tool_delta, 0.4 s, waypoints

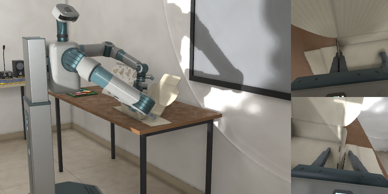R 31 632 2357, 69 60 39, 49 0 -87, 76. L -53 613 2581, -10 99 -6, 49 0 -87, 2. Base. Camera 652, 0 21 98, 100 0 0

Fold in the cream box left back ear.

R494500504500498500468 L490499514500541500498 B500500500
